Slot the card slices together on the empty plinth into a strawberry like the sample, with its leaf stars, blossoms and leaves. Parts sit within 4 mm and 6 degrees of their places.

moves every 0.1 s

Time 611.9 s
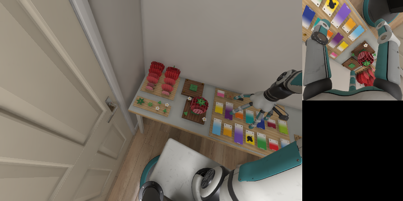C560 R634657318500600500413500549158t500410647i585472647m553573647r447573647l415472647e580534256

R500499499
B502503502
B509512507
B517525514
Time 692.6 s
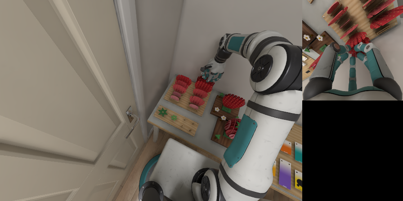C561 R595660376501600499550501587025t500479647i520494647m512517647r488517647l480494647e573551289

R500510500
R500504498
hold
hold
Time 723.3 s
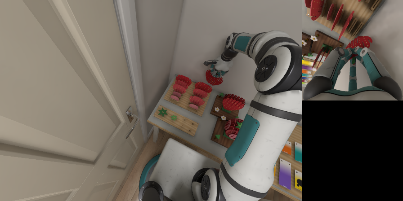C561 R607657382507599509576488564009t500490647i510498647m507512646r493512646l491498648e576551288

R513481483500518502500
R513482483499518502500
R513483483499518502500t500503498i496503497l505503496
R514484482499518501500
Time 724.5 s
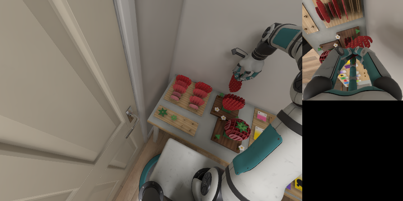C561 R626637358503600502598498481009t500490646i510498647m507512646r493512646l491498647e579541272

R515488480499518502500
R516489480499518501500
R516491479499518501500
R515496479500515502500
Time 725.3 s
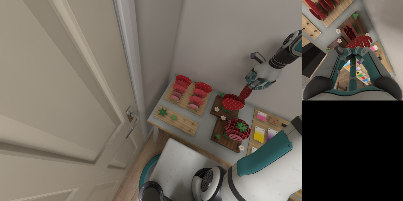C560 R636637346500600501587500450010t500490645i510498646m507512646r493512646l491498647e582538266

hold
R500500499500500500500
hold
R500499499i497504498
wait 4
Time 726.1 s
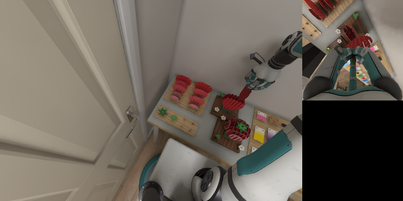C560 R636638346500600501587500450010t500490645i510498647m507512646r493512646l491498647e582539266

R497501498500502499500
R494503498499504498500
R494504497500503499500
R497505497501501499500l503504498
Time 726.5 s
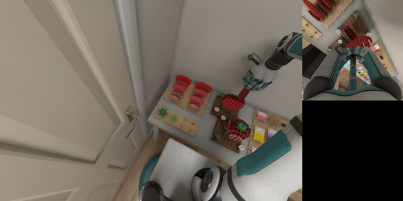C560 R634639345502600500585498447010t500490645i510498647m507512646r493512646l491498647e581538266

R499507497
R500508498
R501507499
R501507499t500502499
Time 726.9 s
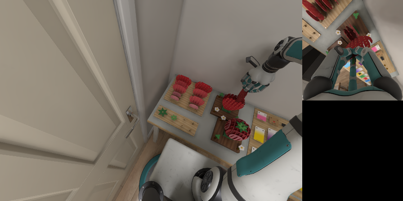C560 R634643345503600501585498447010t500490645i510498646m507512646r493512646l491498647e581538266

R500510499l503505497
R500513499i498504498
R501513499
R501513499
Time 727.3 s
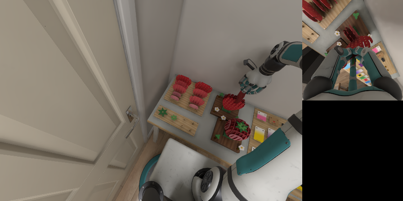C560 R634648345503600501585498447010t500490645i510498646m507512646r493512646l491499647e583540268

R501513499
R501513499
R500510499
R500507499
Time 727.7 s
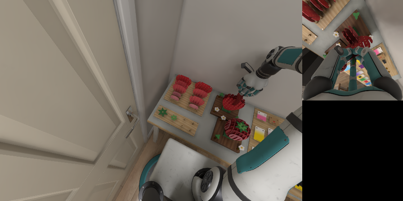C560 R634653345503600500585498447010t500490645i510498646m507512646r493513646l491499647e584541270

hold
hold
hold
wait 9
R499502496503500499500
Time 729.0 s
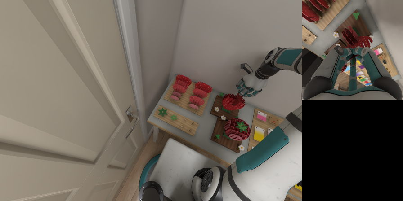C560 R634654345503600501585498447010t500490645i510498646m507512646r493513646l491499647e584541270

R499504493505500498500
R499505494
R501505498
R502506502498499502500
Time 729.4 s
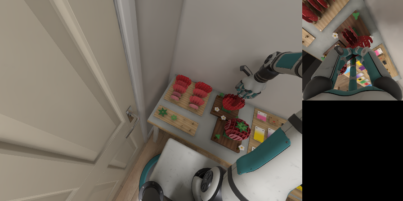C560 R634656344504600505585499447010t500490645i510498646m507512646r493513646l491499647e583540269

R503506504496500503500
R504508504495500503500t500501499
R504511504495500503500
R503512501
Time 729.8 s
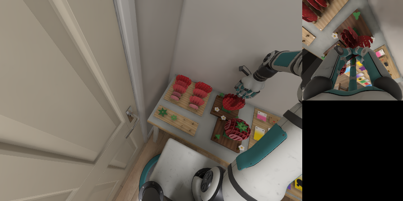C560 R636660346500600498585499447010t500490645i510498646m507512646r493513646l491499647e587545275

R501512499500500501500
R500512497
R501511498
R501507499
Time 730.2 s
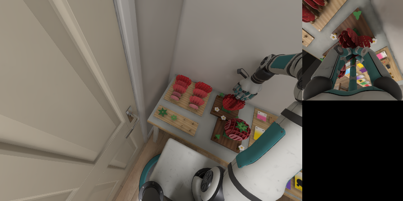C560 R636665346499600498585500447010t500489645i510498646m507512646r493513646l491499647e589547277

R500502499
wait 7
Rl503504498
hold
hold
hold
Rt500498500i502502500m500498499r500497499l499503499
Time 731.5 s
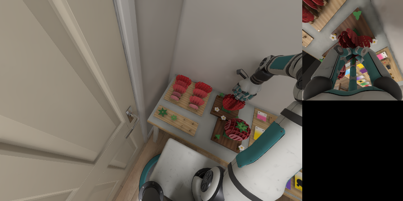C561 R636666346499600498585500447010t500489645i510498646m507512646r493513647l491499647e589547277

R500499499t500490500i510500500m504503499r496502499l490500500
Rt500484500i516498501m506506500r493506500l483498500
Rt500486501i515497501m507507500r493506500l483497500
Rt500492501i512496501r494506501l487495501
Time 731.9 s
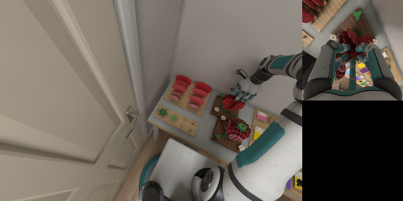C561 R636666346499600498585500447030t500474646i523496647m513518646r487518646l476497646e589547277

R500498499t500498500i504497500r498503500l496496500
R500491499t500501500i500498500m501501500l500498500
R499483499501499500500i498499500l502499500
R497484499501495500500t500501501l502500500
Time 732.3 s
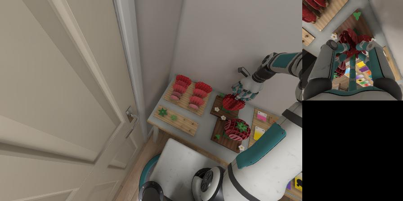C561 R635661346499600499586500448033t500475646i525493647m514520646r486520646l475494647e588545275

R496489499500490500500i498500500
R496495499500487500500l502500500
R495498499501487500500t500501500l501499500
R495500499501487500500i499499500l502499500
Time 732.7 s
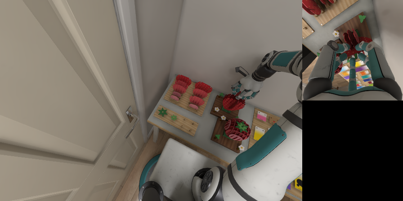C561 R633659346500600499594500466033t500475647i524493647m514520646r486520646l476493647e586544274

R495502499501487499500l501499500
R497507499501491500500
R499511500
R500514499
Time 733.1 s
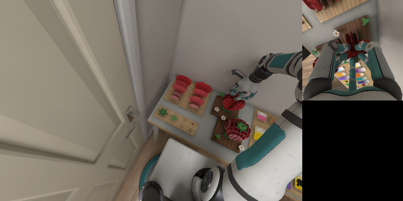C560 R632663347500600500597500476032t500476646i523492647m514519646r486519646l477493647e586544275

R500514499r500500501
R500511499
R500507499
Rr500501501
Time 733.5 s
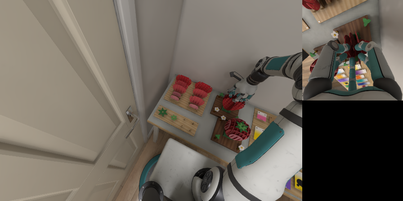C560 R632667347500600500597500476032t500476646i523492647m515519646r486518646l477493647e587546276

R500501498
Rr500502501
Rm499500501
R500501499t500501500i498501500l502501500
R500500499t500504500i497501500m497498501r500501501l503501500
R499497499t500504498i493502497m496496497r504496498l507502497
R494491503t500505498i492503496m496495496r505494497l508502496
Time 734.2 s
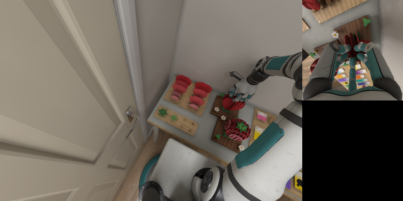C560 R632667347500600500597500476028t500479646i520493647m512517647r487518646l480494647e587546276

R488485509t500506497i491503495m495493495r507491495l510503495
R478483517t500505498i492503496m496494497r505493496
R470484523500499500500t500498502i505499503m502503503r498503503l495499503
R473489520500493500500t500499501i501500501m501501501r499501501l499500501
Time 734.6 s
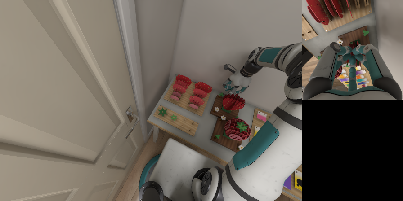C561 R621660355500600500597500478016t500482645i514496644m509513644r491512644l486495644e583545277

R482493512500486500500t500495503i507498504m504505504r496506504l493498504
R488495508501483500500t500498501
R489495508501482500500
R488495508500482500500i502499501
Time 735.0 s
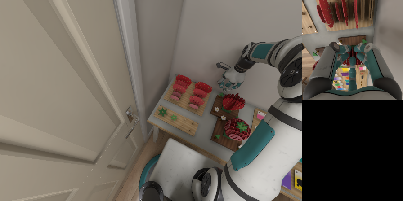C561 R615658360500600500600500504024t500480646i518494646m512516646r489516646l481494646e580545278

R488496508500482500500
R488496509500482501500
R489496509500482501500
R488497508500483500500
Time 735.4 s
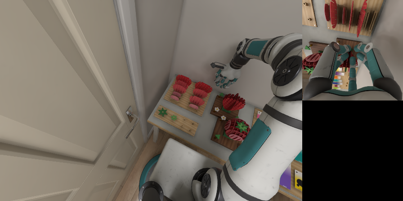C561 R611657364500600500596500528024t500480646i519494646m512516646r488516646l481494647e578545280

R488497508501483500500
R488496508501482500500
R488497509500482500500
R488498509500482500500
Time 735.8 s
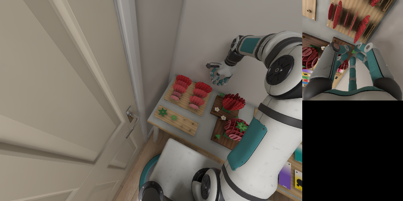C561 R604656369500600500583500556024t500480646i519494646m512516646r488516646l481494647e576546282

R488499508500482500500
R488499508500483500500
R488500508500483500500
R488502508500482501500
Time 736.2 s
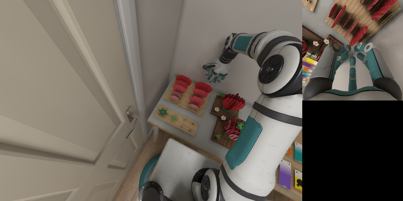C561 R599656373500600500565500576024t500480646i519494646m512516646r488516646l481494647e574548285

R489504508500483501500
R491510506500487500500
R493514505501491500500
R496514502501495500500
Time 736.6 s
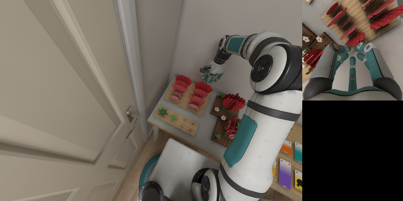C561 R595661376500600500550500587024t500480646i519494646m512516647r488516646l481494647e573550288

R499510499
R501505498
hold
hold
R500499499
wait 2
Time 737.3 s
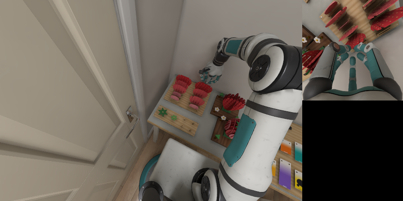C561 R595664376500600500549500587024t500480646i519494646m512516646r488516646l481494647e573551289

R503507497503500505500
R506516495505500510500
R507520495505500509500
R505519497503500505500
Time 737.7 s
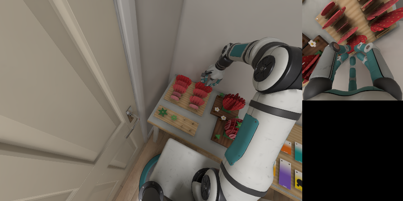C561 R596670375490599505549500587024t500480646i519494646m512516647r488516646l481494647e577553290

R502515498
R501510498501500501500
R501504498
hold
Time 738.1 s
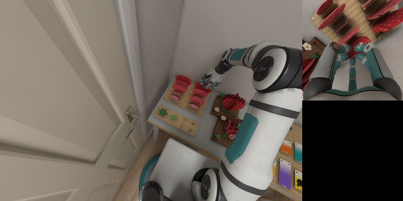C561 R597675375488599507549500587024t500480646i519494646m512516647r488516646l481494647e578554291

hold
R500499499
Rt500501500i499500500m499499500r501499500l502500500
Rt500504500i496501500m497496500r502496500l505501500
hold
Rt500504500i496502500m497496500r503496500l505502500
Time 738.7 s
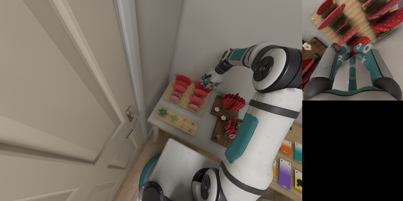C561 R597675375488599507549500587018t500483646i516495646m510513647r490514647l485495647e578554291

Rt500504500i496502500m497496500r503496500l505502500
Rt500504500i496502500m497496500r503496500l505502500
Rt500504500i495502500m497495500r503496500l505502500
Rt500504500i495502499m500499499r500500499l506502499
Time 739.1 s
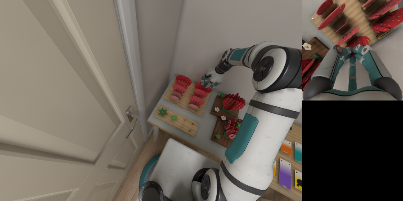C561 R597675375488599507549500587010t500487647i513495647m508511648r492511648l488496648e578554291

Rt500505500i494502499m500500499r500500499l507503500
Rt500505500i494503499l508503501
Rt500506499i493502500
Rt500507499i492503501l507502499
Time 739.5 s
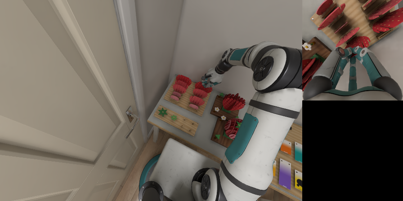C561 R597675375488599507549500587011t500489648i510497649m508513647r492513647l491498651e578554291

R500497499t500505497i493502497m497495497r502495497l509502494
R500487499t500505496i493502494m496494497r503494497l510503494
R501476498500501500500
R503473497499507500500m497494497l509502495
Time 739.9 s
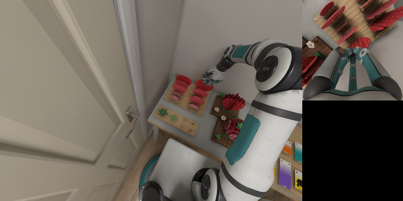C561 R597668375488599507551500586009t500490647i509497648m507512647r493512647l492498650e578552289

R505476495498514500500
R507480493498518499500i494502496l508503495
R509481492499518499500
R511482491499518500500t500504497
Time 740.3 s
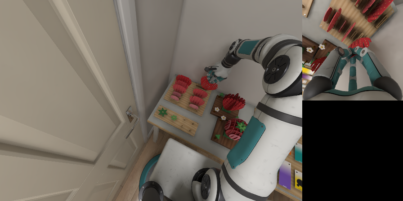C561 R601659372491599508572501569009t500490647i510497647m507512647r493512646l492498650e577548284

R513483490498518500500i495502497l508503496
R513484489498518499500
R512484489498518499500t500504498
R512484489498518500500l507504496
